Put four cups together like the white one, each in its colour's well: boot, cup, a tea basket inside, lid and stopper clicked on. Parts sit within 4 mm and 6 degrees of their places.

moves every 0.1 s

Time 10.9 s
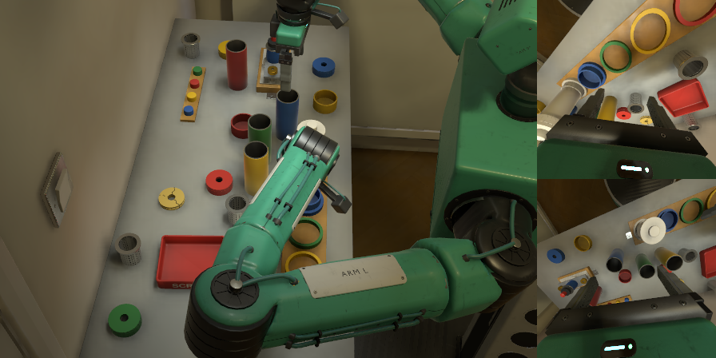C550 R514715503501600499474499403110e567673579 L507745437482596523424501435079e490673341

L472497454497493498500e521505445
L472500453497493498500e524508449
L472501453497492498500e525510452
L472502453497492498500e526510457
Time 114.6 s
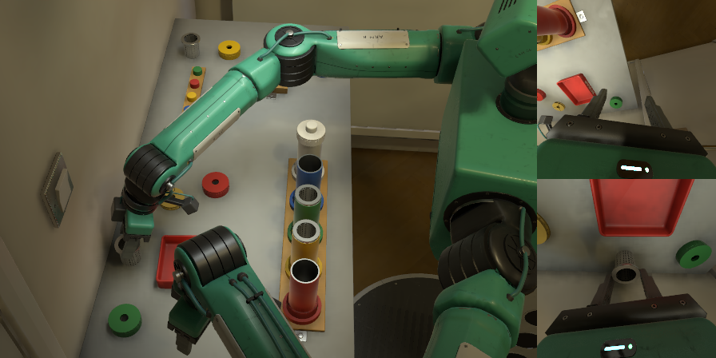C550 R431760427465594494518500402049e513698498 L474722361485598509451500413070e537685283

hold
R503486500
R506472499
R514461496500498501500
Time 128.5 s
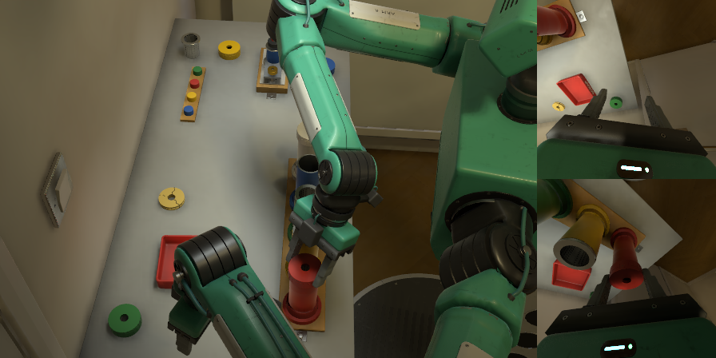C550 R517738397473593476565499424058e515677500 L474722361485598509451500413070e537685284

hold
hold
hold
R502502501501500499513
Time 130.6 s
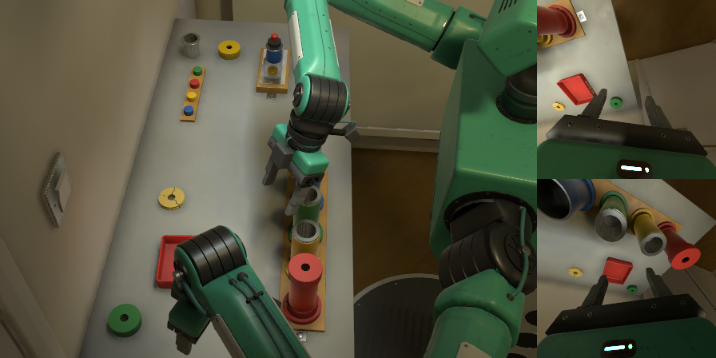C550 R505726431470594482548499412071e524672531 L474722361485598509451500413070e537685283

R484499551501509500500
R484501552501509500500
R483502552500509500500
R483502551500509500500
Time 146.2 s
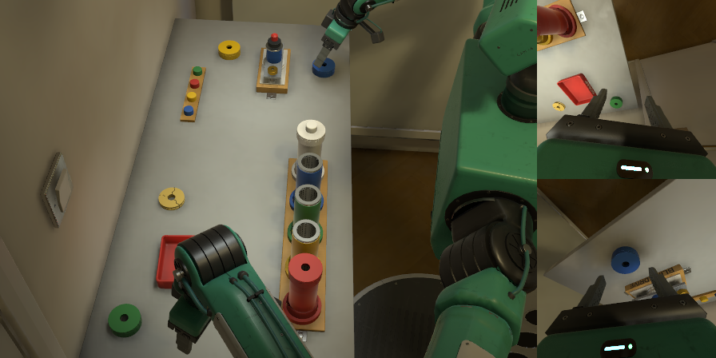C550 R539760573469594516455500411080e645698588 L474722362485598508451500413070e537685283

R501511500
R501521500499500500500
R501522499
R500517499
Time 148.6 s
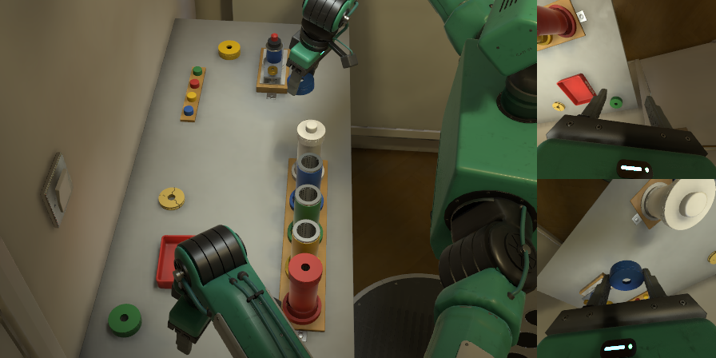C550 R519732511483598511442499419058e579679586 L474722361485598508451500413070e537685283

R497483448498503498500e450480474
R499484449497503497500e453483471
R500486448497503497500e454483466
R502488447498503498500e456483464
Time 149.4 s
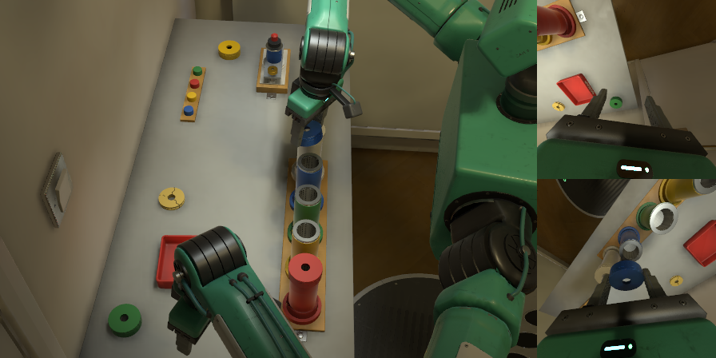C550 R520724467492599508434500425058e541664554 L474722361485598509451500413070e537685283

R505517478499501499500
R503515491499501500500
R502510498
R502505501
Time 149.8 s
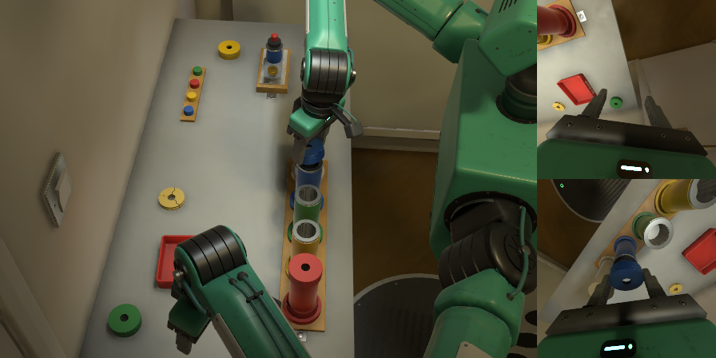C550 R522731461493600507433500426058e535667549 L474722361485598509451500413070e537685283

hold
hold
hold
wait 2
R501499502
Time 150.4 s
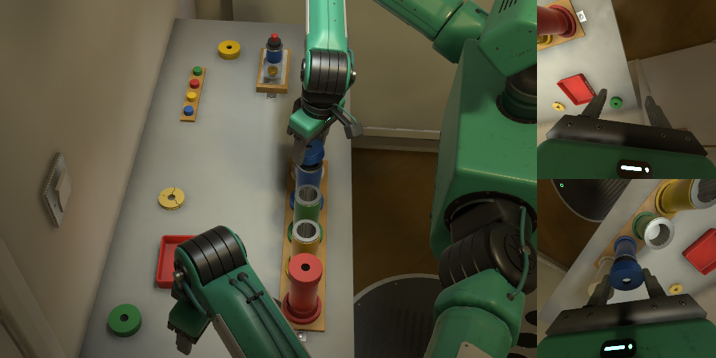C550 R522731461493600507433500426058e535667549 L474722361485598509451500413070e537685283

hold
hold
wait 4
R502505501
R502511500499500500500
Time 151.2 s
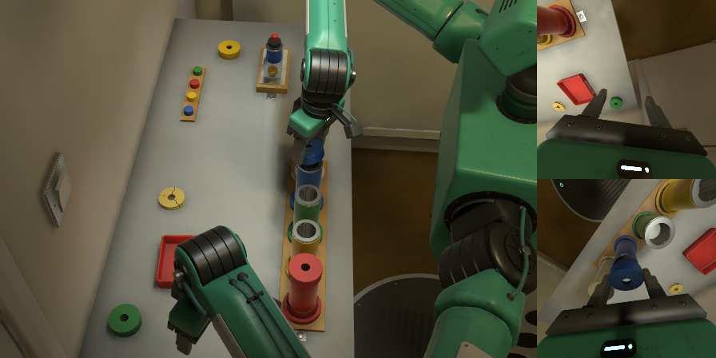C550 R522732462493599507433500426058e535668549 L474722361485598509451500413070e537685283

R502510500
R501506500
R502504499
R503503499
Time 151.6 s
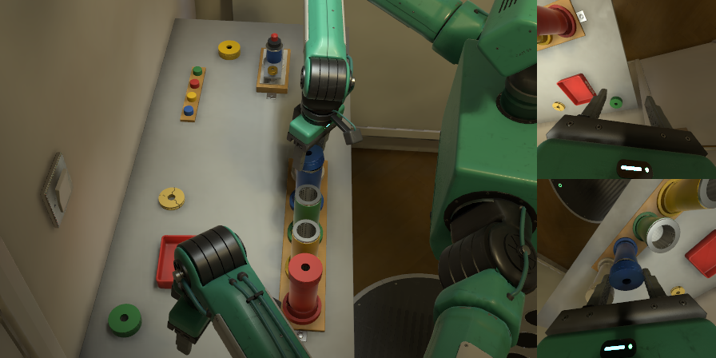C550 R522736461493600506433500426058e535670549 L474722361485598509451500413070e537685283

R503503499504500504500
R503503500508500508500
R503502499510500512500
R502501500511500513500
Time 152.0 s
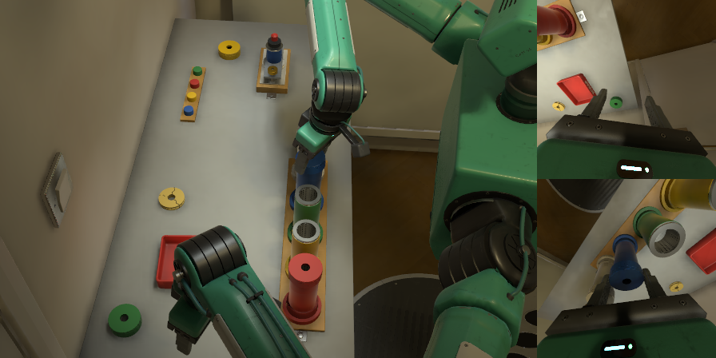C550 R523737461482597516433500426058e532666543 L474722361485598509451500413070e537685283

R502503500507500508500
R501505501
hold
hold
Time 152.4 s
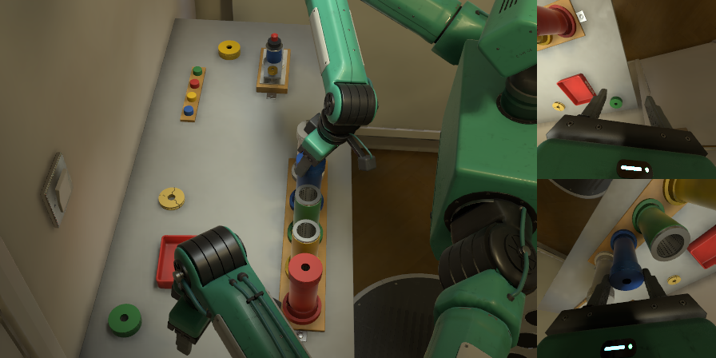C550 R523739461475594522433500426058e530664538 L474722361485598509451500413070e537685284

hold
hold
R501505501e499501499
R501509502
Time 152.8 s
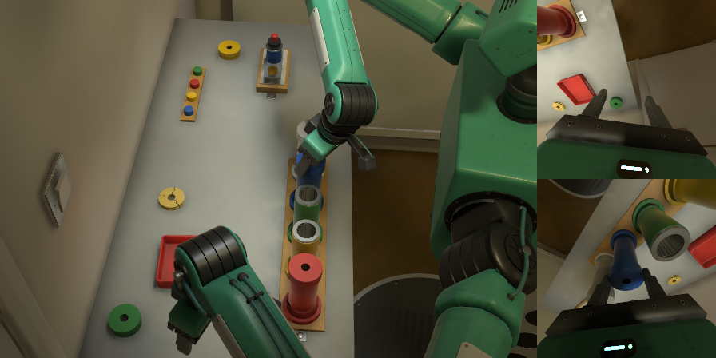C550 R523739461475594522433499426058e530664538 L474722361485598509451500413070e537685283

R501512502
R500514503
R500515503
R500511502
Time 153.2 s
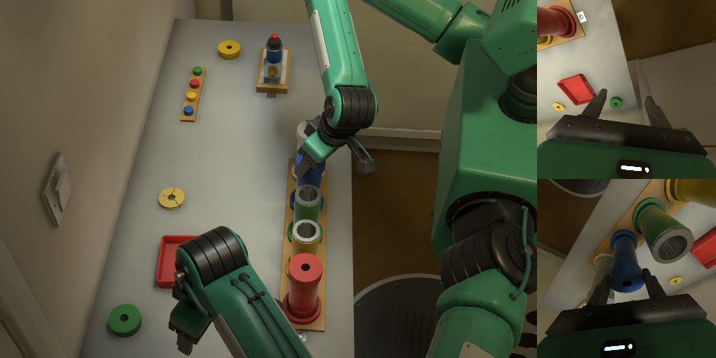C550 R523740461475594523433500426058e529664537 L474722361485598509451500413070e537684284

R501504502
R502498501
R502497501
hold
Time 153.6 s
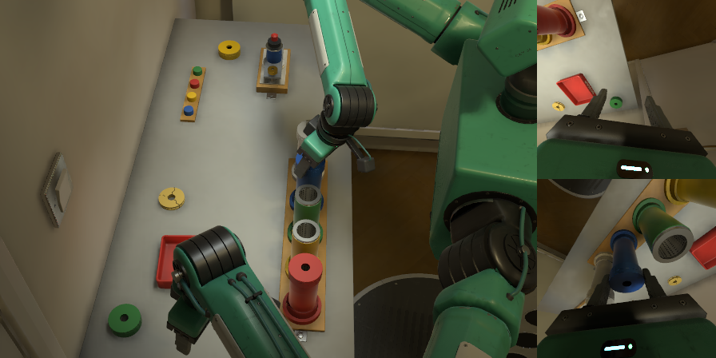C550 R522740461475594522433500426058e530664538 L473722361485598509451500413070e537685284

hold
hold
R502499500500500499513
hold
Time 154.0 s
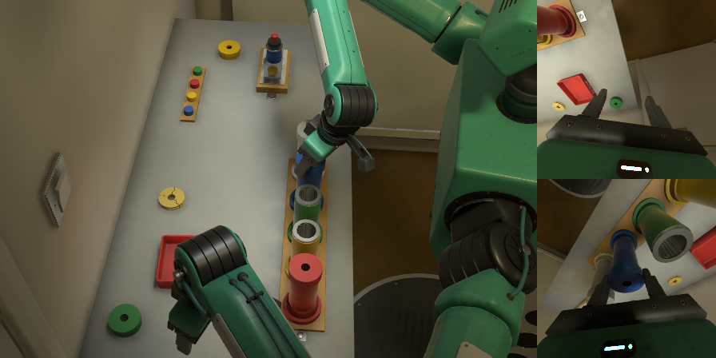C550 R523740461475594522433499426058e530664538 L474722361485598509451500413070e537685283

hold
hold
hold
hold
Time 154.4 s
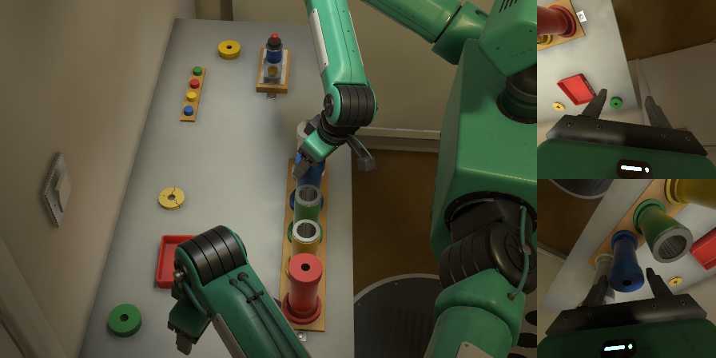C550 R523740461476595522433500426071e530664538 L474722361485598509451500413070e537685283

hold
hold
R501486501
R499473504
R492468516500501500500
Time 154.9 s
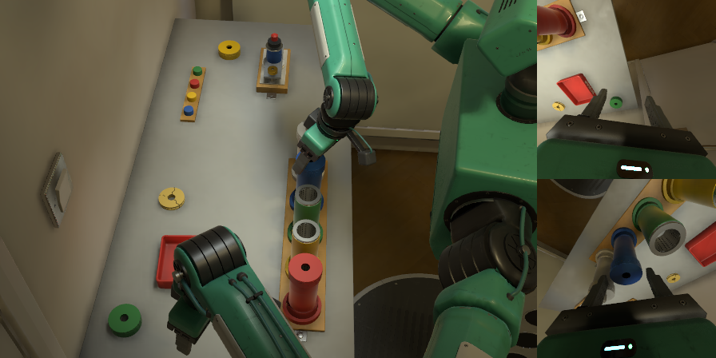C550 R522734461476595522433500426071e532661539 L474722361485598509451500413070e537685283

R483469529500502500500
R476478539500502500500
R474488544500503501500e527503535
R474496547501503501500
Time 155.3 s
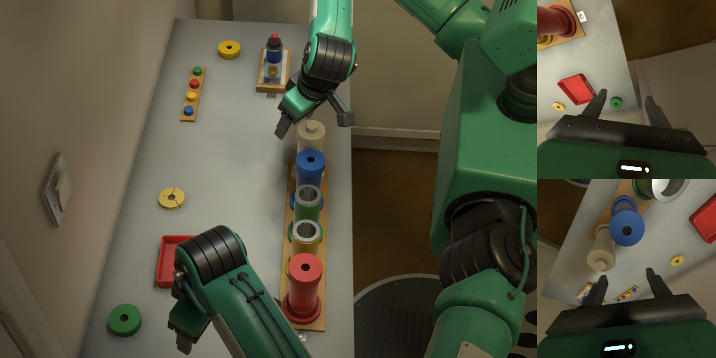C550 R512724477476595522430500428071e543660554 L474722362485598509451500413070e537685283

R475501547501503500509
R476504548500503500500
R476506549500503501500
R478508550501503501500
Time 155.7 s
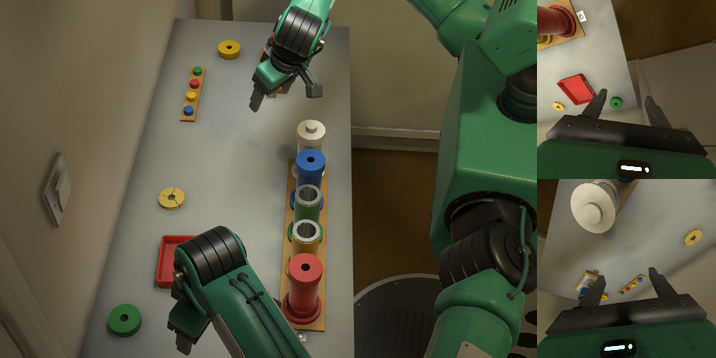C550 R501726498477594524427500431080e554666568 L474722361485598509451500413070e537685283

R480509549501503500500e522512521
R481510549500503500500e521511518
R482510549500503501500e520512516
R483511550500503501500e519513515
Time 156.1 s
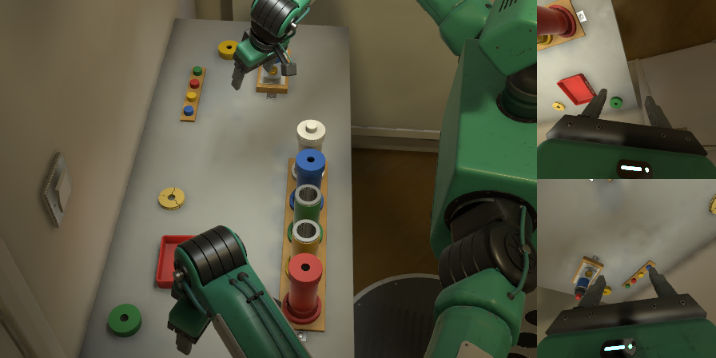C550 R492731519478594525424500435080e563672576 L474722361485598509451500413070e537685283

R484512550
R485513550501502501500
R487513550501503501500
R489513550500503500500
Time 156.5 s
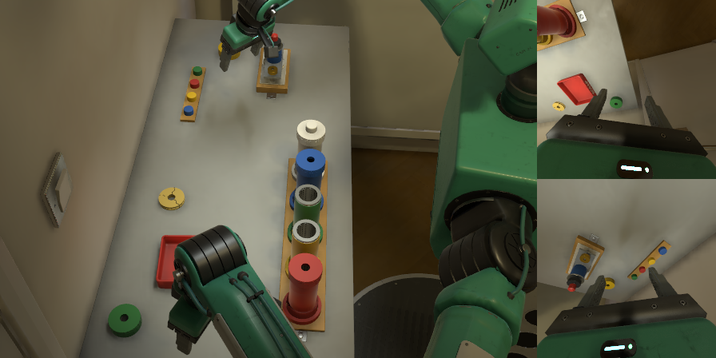C550 R485736539479594526422500437080e571677582 L474722361485598509451500413070e537685283

R490513551500503500500
R490514551501503501500e509507505
R491515551501503501500
R493515551500503501500
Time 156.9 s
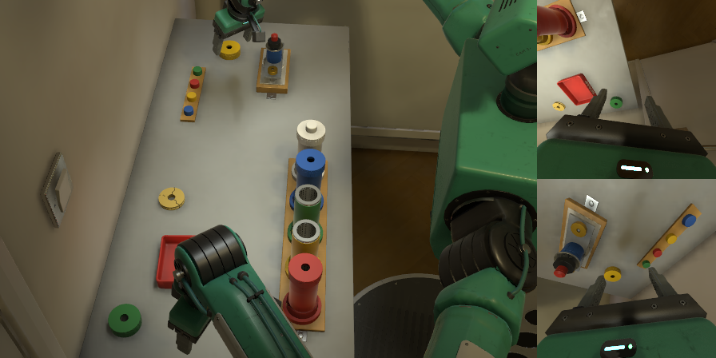C550 R480744564480594527419500441080e576681585 L474722362485598509451500413070e537685283

R494517550500503500500
R495520549501503500500
R496522546
R498521536500502501500
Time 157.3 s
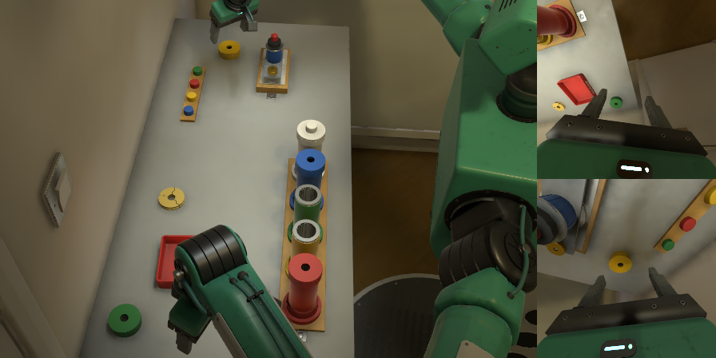C550 R477753586482594528417501444080e578687586 L474722362485598509451500413070e537685283

R500519523
R500514511
R500509503
R501504499
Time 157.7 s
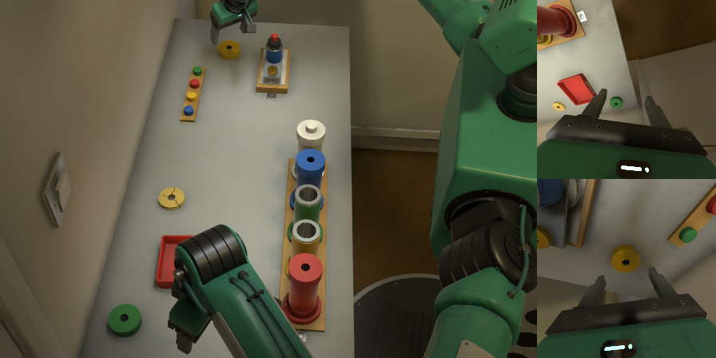C550 R477760593481594528416500445080e578690587 L474722362485598508451500413070e537685283

hold
hold
hold
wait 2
R500499498
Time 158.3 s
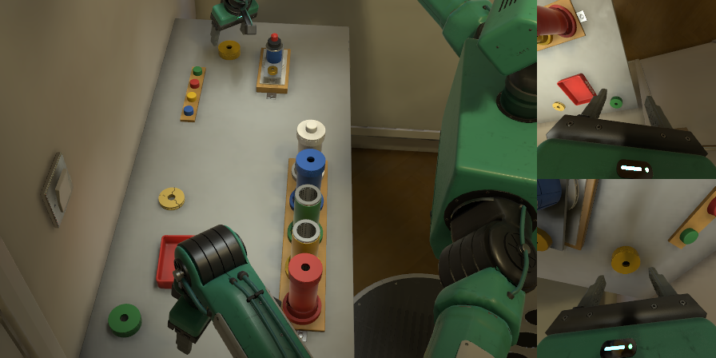C550 R477760593481594529416500445080e578690587 L474722362485598508451500413070e537685283

hold
hold
hold
R501510500e494500498
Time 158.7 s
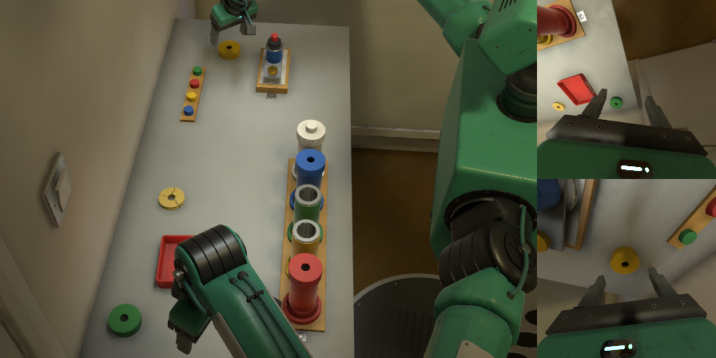C550 R477760592481594529416500445080e578690587 L474722362485598508451500413070e537685283

R501521500
R501522500
R501518500
R501511500
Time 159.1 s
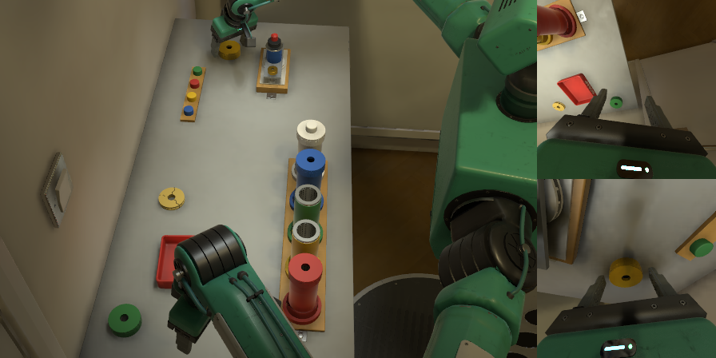C550 R477770592481594529416500445080e576692586 L474722362485598508451500413070e537685283

R501506500501500500471
R501502500
R501501499500500500500
hold
hold
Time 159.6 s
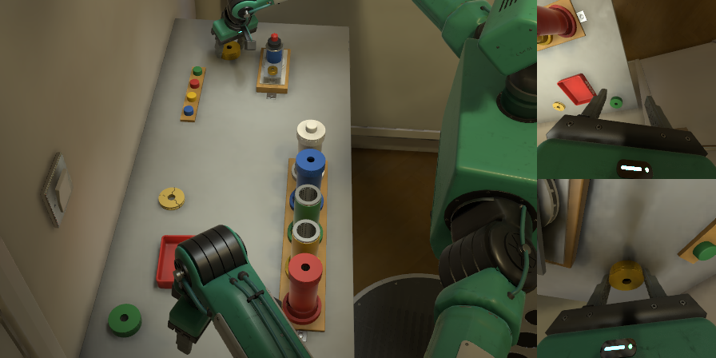C550 R477771592481594529416500445058e576693586 L474722362485598509451500413070e537685283

R501487498
R502473495500500500490
R505461485
R508457474499499499500
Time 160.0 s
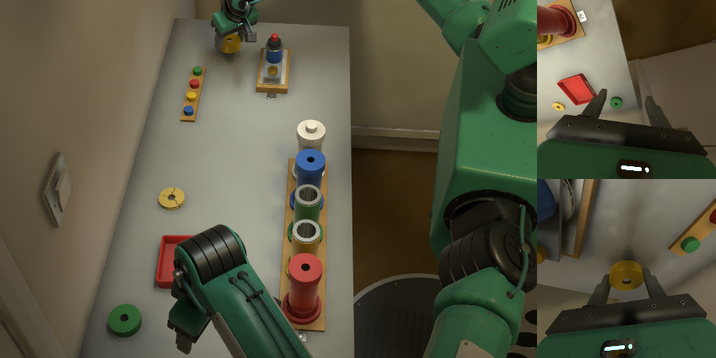C550 R478761589481594529416500445058e578689587 L474722362485598508451500413070e537685283

R509460465
R510467458498499499500
R511473454498499499500e497485497
R512476451498499498500e492485495
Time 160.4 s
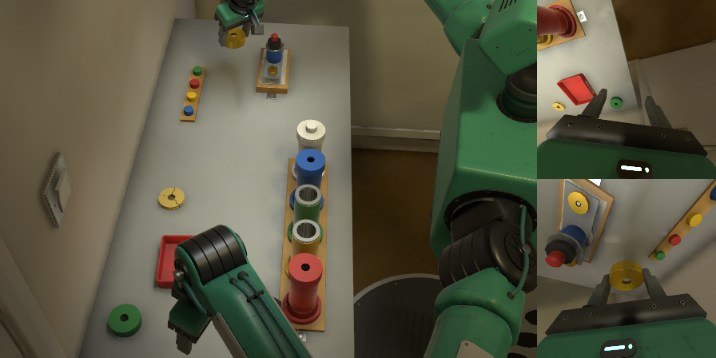C550 R481748574482595527417500444058e579683586 L474722362485598508451500413070e537685283

R512479449498499498500
R512482449498499498500
R513485449498499499500
R513487448498499499500
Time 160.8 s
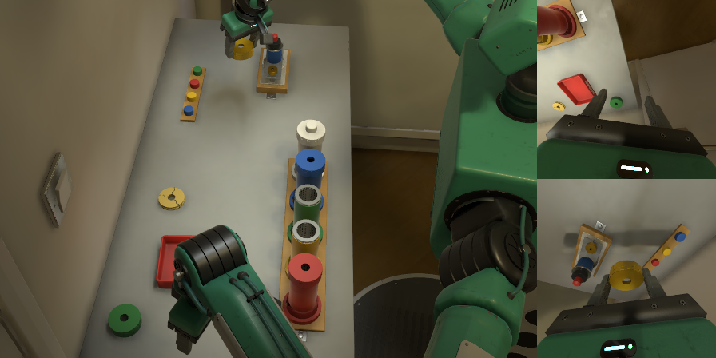C550 R486739552484596525418501443058e575679584 L474722361485598508451500413070e537685283

R513487448498499498500
R513488448498499498500e480487488
R512490447497499499500
R513491447497499499500
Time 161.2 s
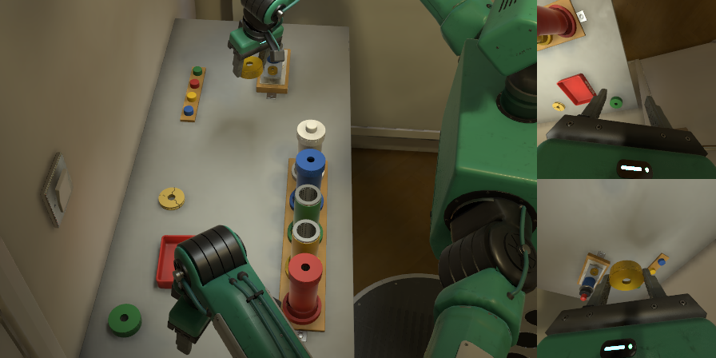C550 R492734526485597521419501442058e567674579 L474722361485598508451500413070e537685283

R514491448498499499500
R513492448498499498500
R513493448498499498500e471490477
R513493447498498499500e472488475
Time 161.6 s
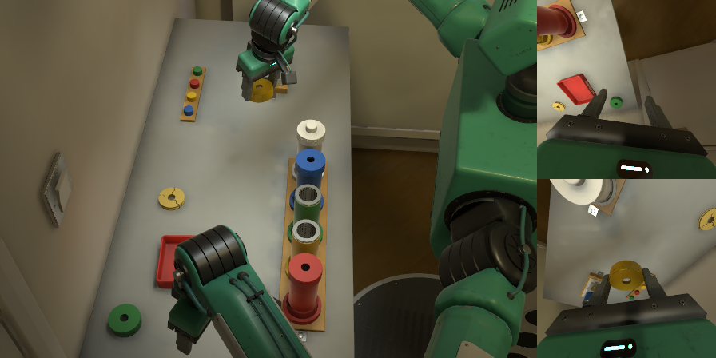C550 R498730503488598518420501441058e555670570 L474722361485598508451500413070e537685283

R513493447498498499500e471489472
R514494447498499498500e471491471
R514494448498499499500e472491468
R513494448497499499500e473492466
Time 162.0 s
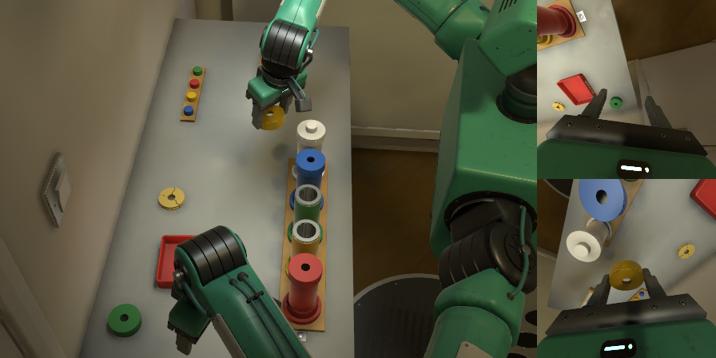C550 R503728479489598516421501439058e542665557 L474722361485598509451500413070e537685283

R513495448497499499500e473494463
R514495448498499499500e474494461
R514496448498499499500e476494458
R513496448498499499500e478495457
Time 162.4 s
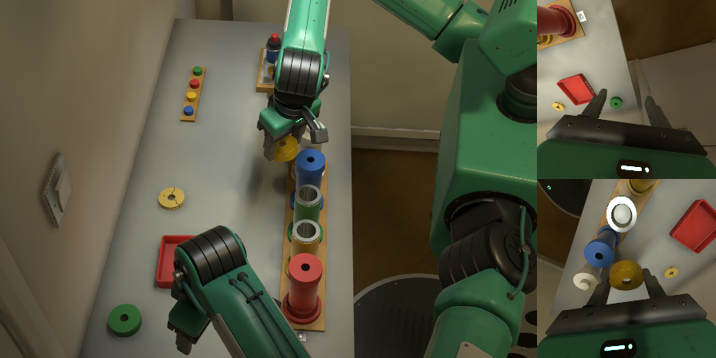C550 R509726456491599513422501438058e531661539 L474722361485598509451500413070e537685283

R513497448497498499500e480497456
R514499448497498499500e482498455
R514501448498499499500e483500452
R513504450498499499500e486502453
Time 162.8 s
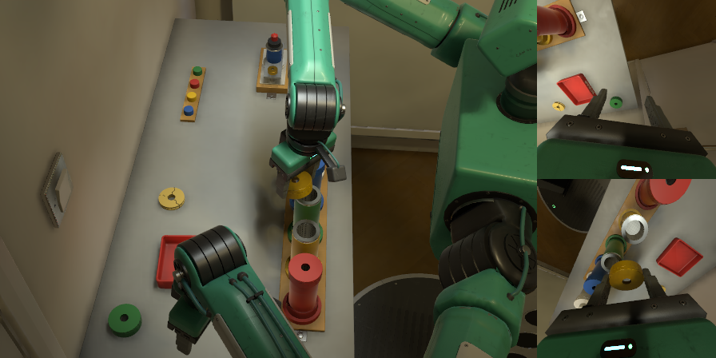C550 R514725433492599510423501436058e523660519 L474722361485598509451500413070e537685283

R511508460498499499500
R508511473
R504511487
R502508496499500500500
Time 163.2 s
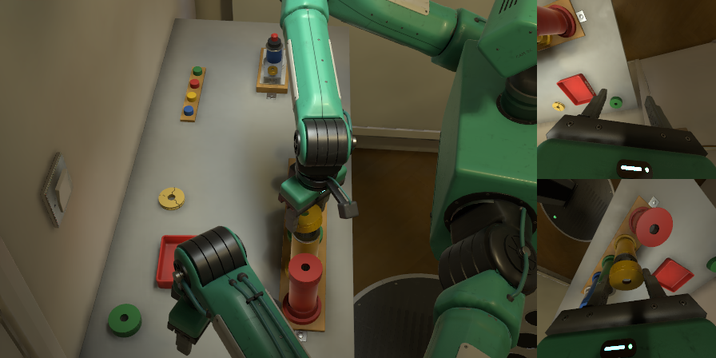C550 R517730419493599509424500436058e520662506 L474722361485598509451500413070e537685284

R501504501
hold
hold
hold
hold
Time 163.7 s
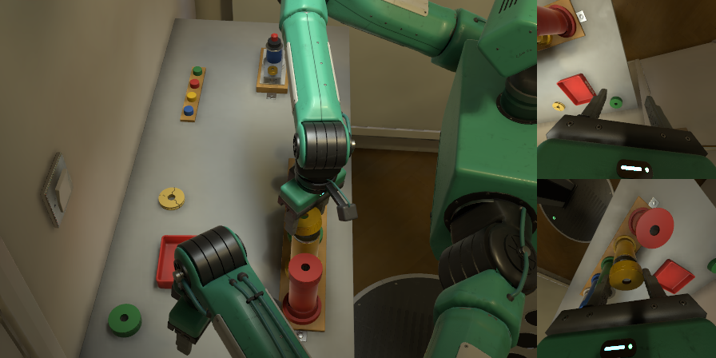C550 R517731419493599508423500436058e520663506 L474722361485598509451500413070e537685284

hold
R502499502
hold
hold
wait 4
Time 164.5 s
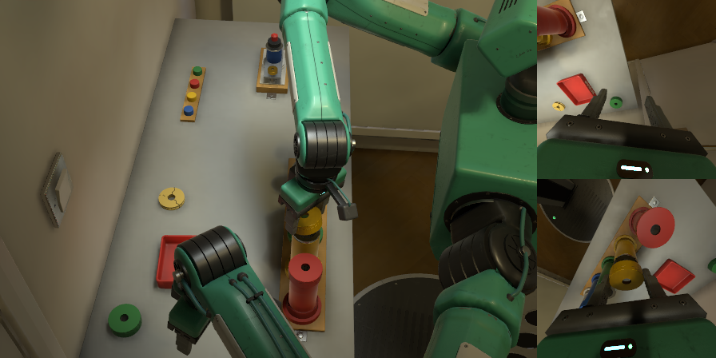C550 R518731419493599508423500436058e520662507 L474722361485598509451500413070e537685284

R501505501
R501511500499499500500
R501510500
R502506500
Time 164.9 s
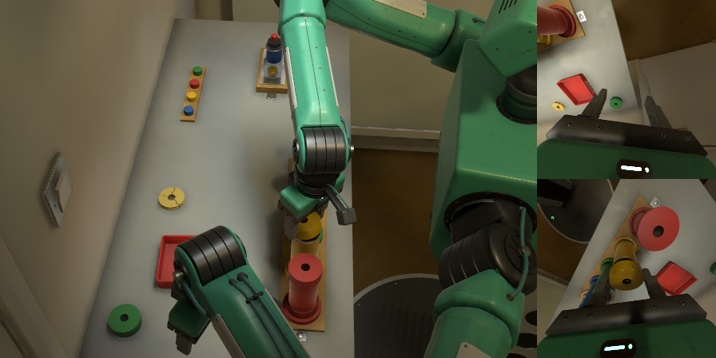C550 R517735419493600507424500435058e519665507 L474722361485598509451500413070e537685284

R503503500
R503502499501500500500
R502503499505500504500
R502504499509500508500
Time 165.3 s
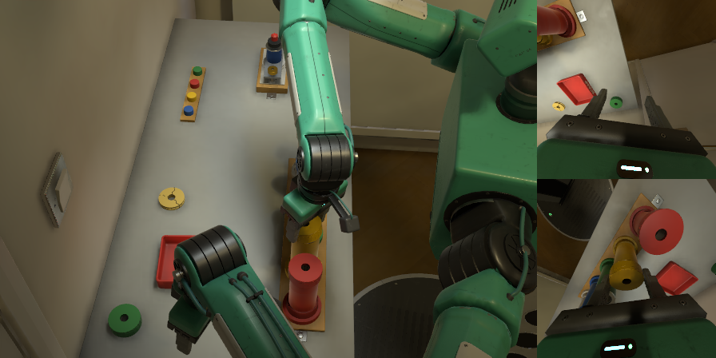C550 R518737419490599512424500435058e519664504 L474722361485598509451500413070e537685284

R502502499511500510500
R502501500512500510500
R501503501508500507500
R502505501
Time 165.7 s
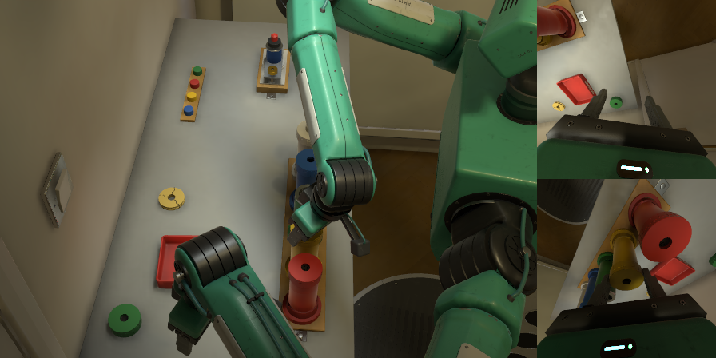C550 R518738418478594526424500435058e521658492 L474722361485598509451500413070e537685284

hold
R501501501
hold
hold
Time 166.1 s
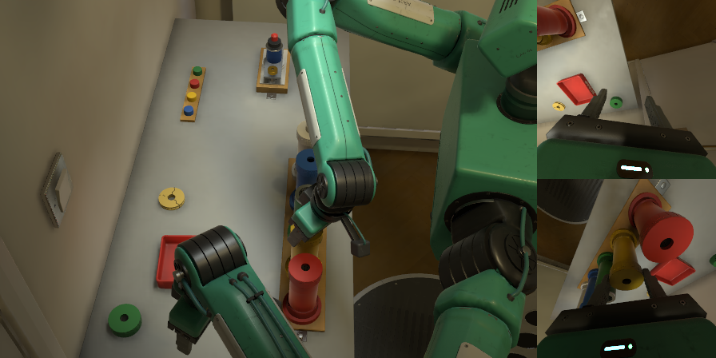C550 R518739419478594526424500435058e520659492 L474722361485598509451500413070e537685284

R501505501
R500510502
R500513502
R500514502
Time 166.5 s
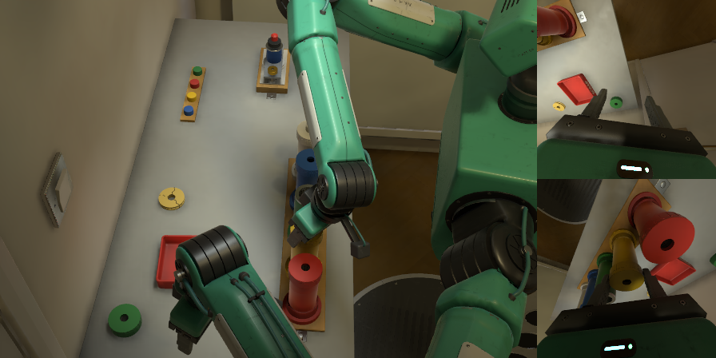C550 R518739419477594526424499436059e520659492 L474721361485598509451500413070e537685284

R500513503
R500510502
R501504501
R501499501
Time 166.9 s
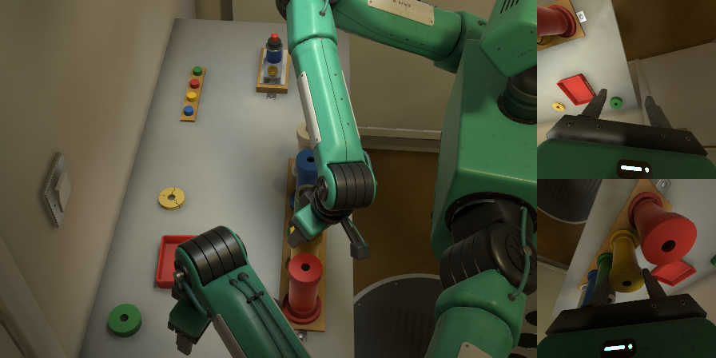C550 R518740419478594526424500435058e520659492 L474722361485598509451500413070e537685284

R501498501
R502498500
hold
hold
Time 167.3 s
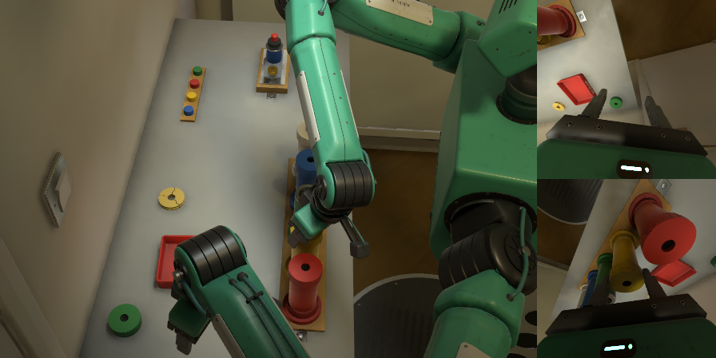C550 R518740419478594526424500435058e520659492 L474722361485598509451500413070e537685284

R501498501
hold
R501498501
hold
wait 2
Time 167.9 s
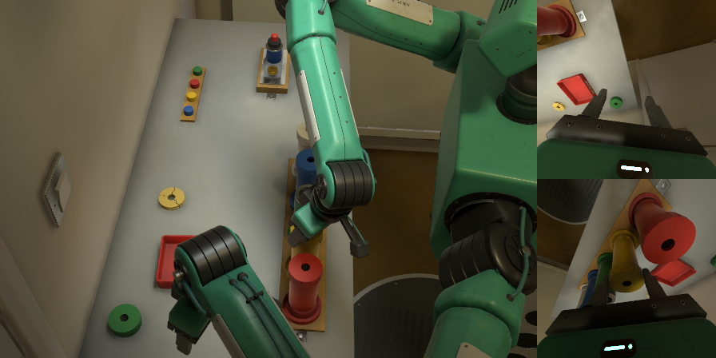C550 R518739419478594526424500435058e520659492 L474722361485598509451500413070e537685284

R501499501500500500513
hold
hold
R501499500
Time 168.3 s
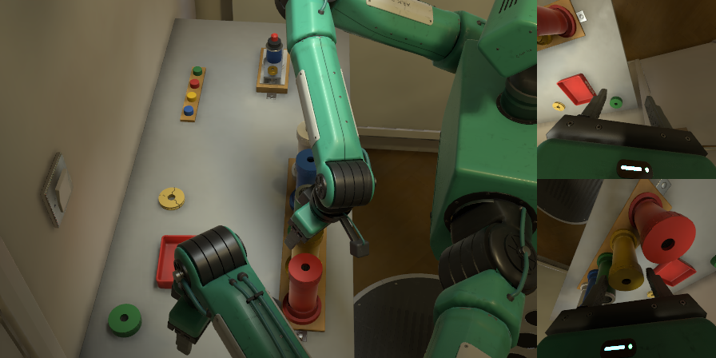C550 R518739419478594526424500435071e520659492 L474722361485598509451500413070e537685284

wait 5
R502500501
hold
hold
hold
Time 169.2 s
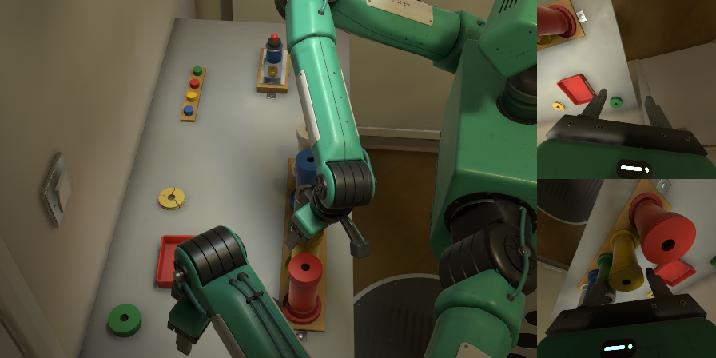C550 R518740419478594526424500435071e520659492 L474722361485598509451500413070e537685284

R501487502
R499476506
R491474520
R484478535
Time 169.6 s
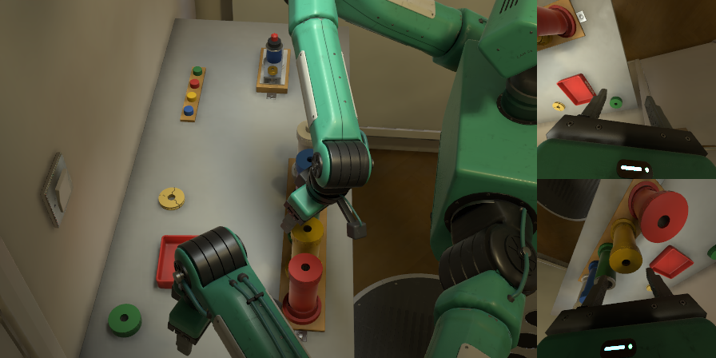C550 R515731424478594525424500435071e522656498 L474722361485598509451500413070e537685284

R479486545
R478493548e509498545
R477499548
R478502547500500500473
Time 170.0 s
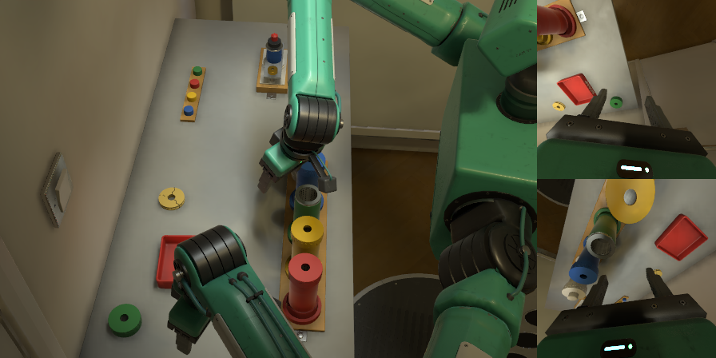C550 R505729445479594525424500435071e526655518 L474722361485598509451500413070e537685284

R478504547
R477505548
R477507548
R478507547
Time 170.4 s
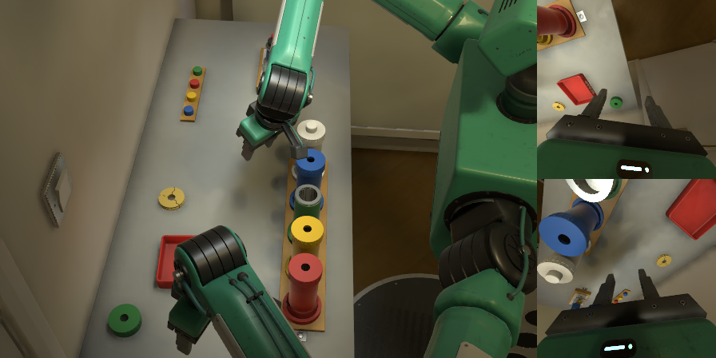C550 R496731463479594525424500435044e531659537 L474722361485598509451500413070e537685283

R478507547501500501500e515508531
R478508547e516507529
R478509546
R478509547
